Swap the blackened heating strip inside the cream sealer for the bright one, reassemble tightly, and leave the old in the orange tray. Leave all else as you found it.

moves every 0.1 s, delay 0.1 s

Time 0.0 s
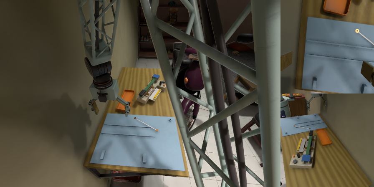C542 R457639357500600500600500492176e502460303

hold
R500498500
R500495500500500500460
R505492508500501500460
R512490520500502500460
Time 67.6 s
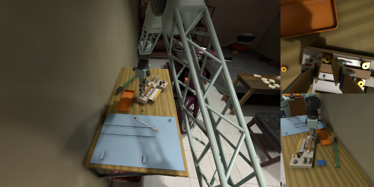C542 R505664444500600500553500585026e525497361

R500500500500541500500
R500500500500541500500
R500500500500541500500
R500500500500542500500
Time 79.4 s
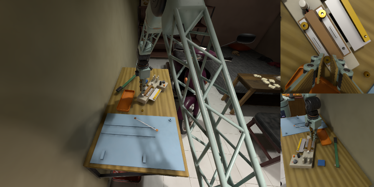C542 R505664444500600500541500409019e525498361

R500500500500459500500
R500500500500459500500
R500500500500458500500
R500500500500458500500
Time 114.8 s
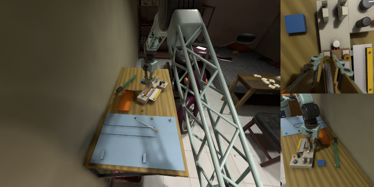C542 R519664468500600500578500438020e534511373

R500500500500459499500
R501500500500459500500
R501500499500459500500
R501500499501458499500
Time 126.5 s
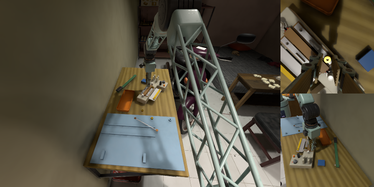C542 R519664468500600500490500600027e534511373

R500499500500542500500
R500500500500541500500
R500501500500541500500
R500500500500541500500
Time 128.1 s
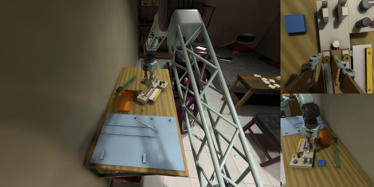C542 R519664468500600500568500427027e534511373

R500500500500541500500
R500500500500541500500
R500500500500541500500
R500500500500541500500
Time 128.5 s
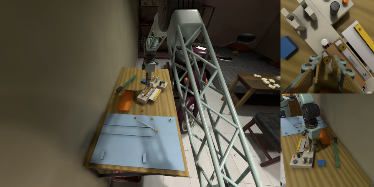C542 R519664468500600500514500401027e534511373

R500500500500542500500
R500500500500542500500
R500500500500541500500
R500500500500541500500
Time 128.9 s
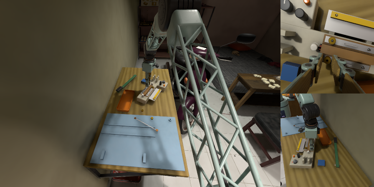C542 R519664468500600500453500412027e534511373

R500500500501536500485
R500500500501521500500
hold
hold
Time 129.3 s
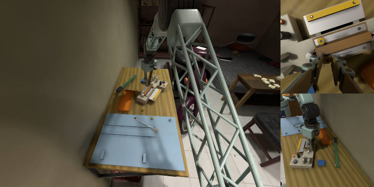C542 R519664468500600500417500444021e534511373

hold
hold
R500500500500494500500
R500500500500479500500
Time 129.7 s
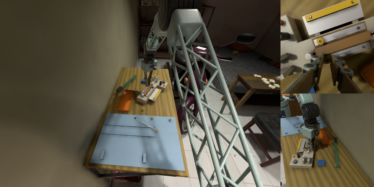C542 R519664468500600500417500444020e534511373

R500500500500465500500
R500500500500459500500
R500500500500459500500
R500500500500459500500
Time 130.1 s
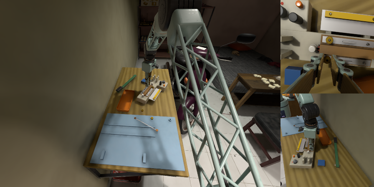C542 R519664468500600500455500411020e534511373

R500500500500459500500
R500500500500459500500
R500500500500458500500
R500500500500458500500
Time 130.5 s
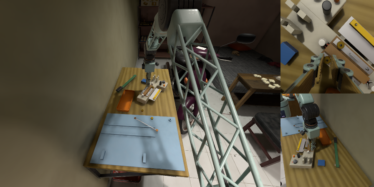C542 R519664468500600500515500401020e534511373

R500500500500459500500
R500500499500459499500
R500500499500459500500
R500500499500459500500
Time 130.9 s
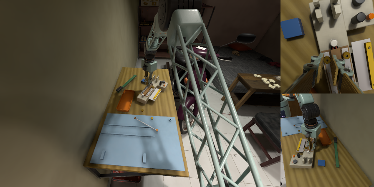C542 R519664468500600500570500429020e534511373

R500500499500459500500
R500500499500458500500
R500500499500458500500
R500500499499459500500
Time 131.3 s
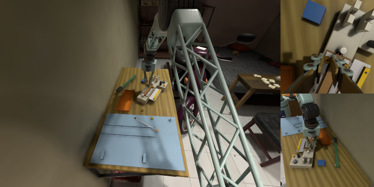C542 R519664468500600500598500483020e534511373

R501500499500459499500
R501500499500459500500
R501500499500459500500
R501500499499459499500
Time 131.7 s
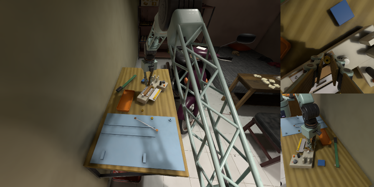C542 R519664468499600501590500543020e534511373

R501500499500458499500
R501500499500458500500
R501500499500459500500
R501500499500459499500
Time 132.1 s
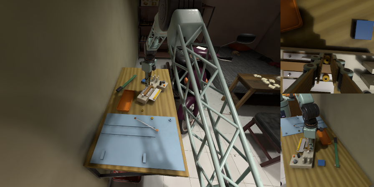C542 R519664468499600500549500587020e534511373

R501500499500459499500
R501500500500459499500
R501500500500459500500
R501500500500458500500
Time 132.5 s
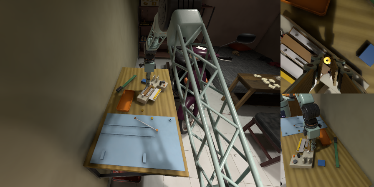C542 R519664468500600500489500599020e534511373

R501500500500458500500
R501500500501459499500
R501500500501459499500
R501500500500459500500
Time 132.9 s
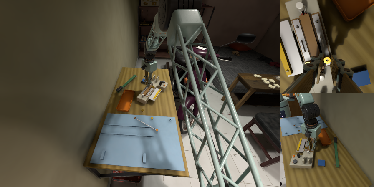C542 R519664468500600500433500574020e534511373

R501500500500459500500
R501500500500466500510
R501500500501482500507
hold
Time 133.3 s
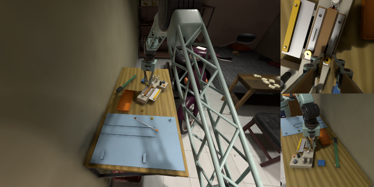C542 R519664468500600500405500530020e534511373

hold
hold
hold
R500500500500508499500
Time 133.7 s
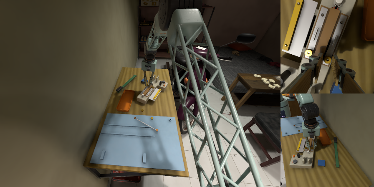C542 R519664468500600500404499529027e534511373

R500500500500524500500
R500500500500537500500
R500500500500541500500
R499500500499542500500
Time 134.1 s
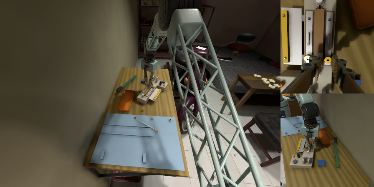C542 R519664468500600500423500563027e534511373

R500500500499542500500
R500500501500541500500
R500500500500541500500
R500500500500541500500
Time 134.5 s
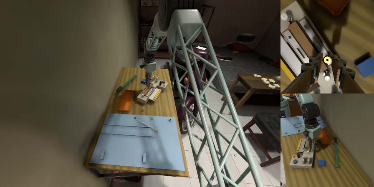C542 R519664468500600500474500596027e534511373

R500500500500541500500
R500500500500541500500
R500500500500541500500
R500501500500542500500
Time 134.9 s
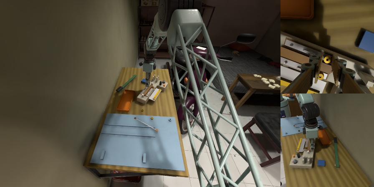C542 R519664468500600500535500594027e534511373

R500500500500542500500
R500500500500541500500
R500500500500541500500
R500500500500541500500
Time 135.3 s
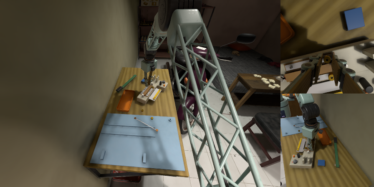C542 R519664468500600500583500556027e534511373

R500500500500541500500
R500500500500541500500
R500500500500541500500
R500500500500541500500
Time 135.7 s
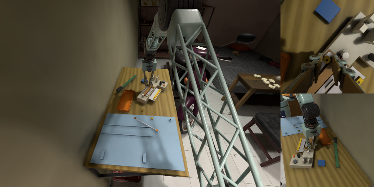C542 R519664468500600500600500498027e534511373

R500500500500542500500
R500500500500542500500
R500500500500541500500
R500500500500541500500
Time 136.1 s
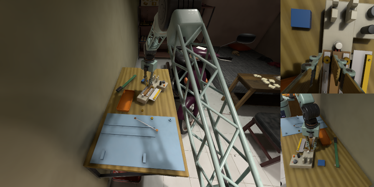C542 R519664468500600500580500440027e534511373

R500501500500541501500
R500501500500541501500
R500500500500541500500
R500500500500541500500
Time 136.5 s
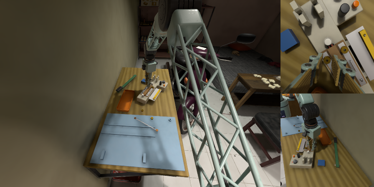C542 R519664468500600500530500405027e534511373

R500500500500541500500
R500500500500542500500
R500500500500542500500
R500500500500541500500
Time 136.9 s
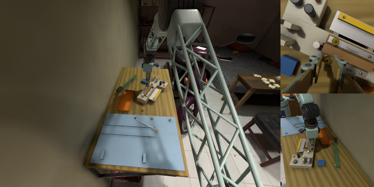C542 R519664468500600500469500405027e534511373

R500500500500541500500
R500500500500541500473
R500500500500530500500
R500500500500514500500
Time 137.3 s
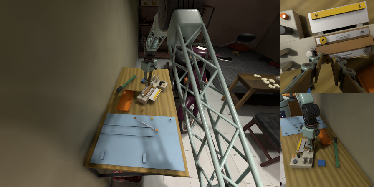C542 R519664468500600500421500439027e534511373

hold
hold
hold
hold
hold
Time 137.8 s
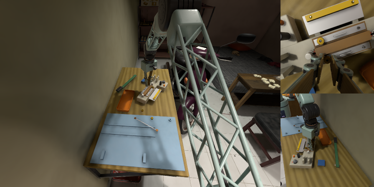C542 R519664468500600500417500444019e534511373

R500500500500483500500
R500500500500466500500
R500500500500459500500
R500500500500459500500
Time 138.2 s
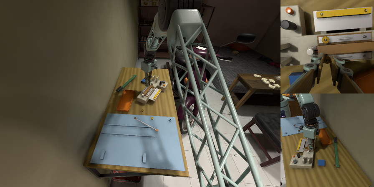C542 R519664468500600500439500421019e534511373

R500500500500458500500
R500500500500458500500
R500500500500459500500
R500500500500459500500
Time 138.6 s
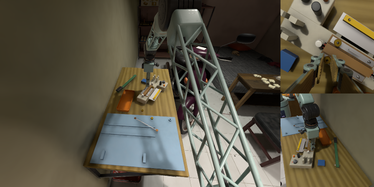C542 R519664468500600500497500400019e534511373

R500500500500459500500
R500500500500459500500
R500500500500458500500
R500500499500458500500
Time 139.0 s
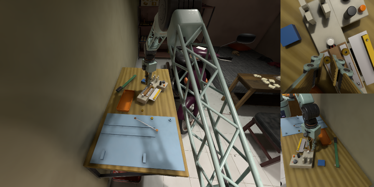C542 R519664468500600500555500417019e534511373

R500500499500459500500
R500500499500459500500
R500500499500459500500
R500500499500458500500
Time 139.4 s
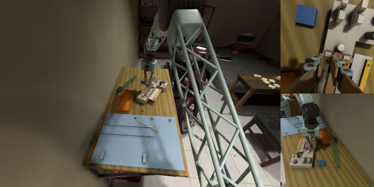C542 R519664468500600500593500465019e534511373

R500500499500459499500
R501500499500459500500
R501500499500458500500
R501500499500459500500
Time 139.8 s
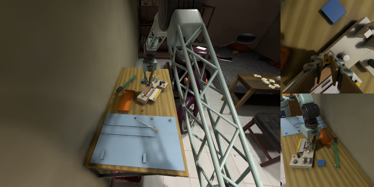C542 R519664468500600500597500526019e534511373

R500500499500459499500
R501500500500459499500
R501500500500459500500
R501500500500459500500
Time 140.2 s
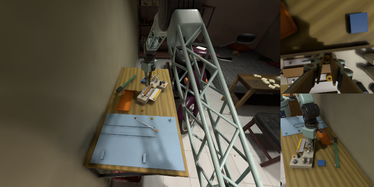C542 R519664468500600500564500577019e534511373

R501500500500458499500
R501500500500458499500
R501500500500459500500
R501500500500459500500
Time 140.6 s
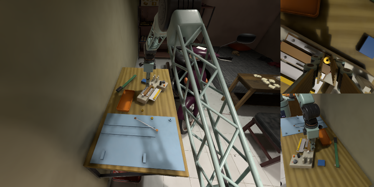C542 R519664468500600500507500600019e534511373

R501500500500459500500
R500500500501459500500
R500500500501459500500
R500500500500458500500
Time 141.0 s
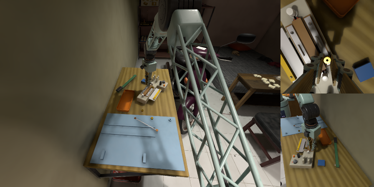C542 R519664468500600500448500586019e534511373

R501500500500459499500
R501500500500459500500
R500499500500464500500
R500498500500479500500
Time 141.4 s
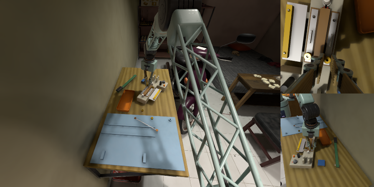C542 R519664468500600500408500540019e534511373

R500497500
R500496500
R500497500
hold
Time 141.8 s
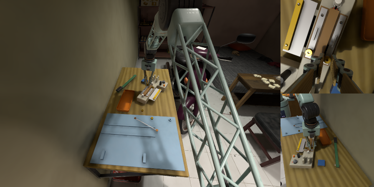C542 R519663468500600500404500529019e534510372

R500499500
hold
hold
R500497500500501500500
R500494499500504500500
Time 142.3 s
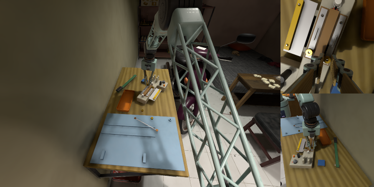C542 R519662468500600500404500529019e534510372

R500491497500515500500
R501490494500527500500
R502490488499534500500
R502491482499537500500
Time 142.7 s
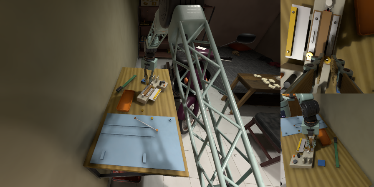C542 R519659467500600500413500549019e534507370

R503494477499539500500
R503494474499540500500
R503496473499540500500
R503498473499541500500
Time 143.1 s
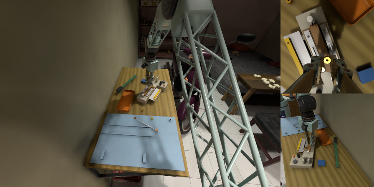C542 R520656458500600501454499589019e535499365

R503499474498541500500
R503499474498541500500
R503501474498541500500
R503501475499541500500
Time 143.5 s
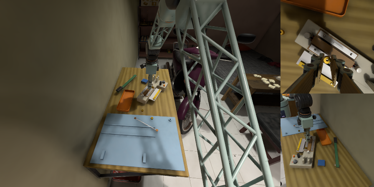C542 R522656446500600501514499599019e536492359

R503502475499540500500
R503503475499541500500
R503504475498541500500
R503506474498541500500
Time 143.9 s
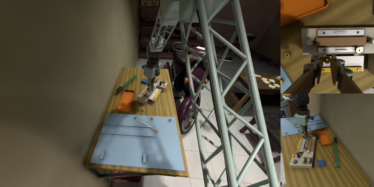C542 R523657436500600501568499573019e536487354

R503508474499541500500
R503508474499541500500
R503510476499540500500
R502515478499539500500
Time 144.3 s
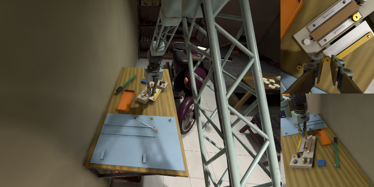C542 R524660424500600501598500520019e536483351

R502518481499537500500
R501519486499535500500
R501522492499530500500
R500530497499517500500
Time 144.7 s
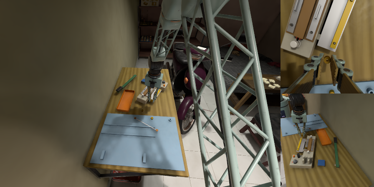C542 R525667416500600500594500465019e536484351

R500532500500506500500
R500524501
R500512500
R500505500
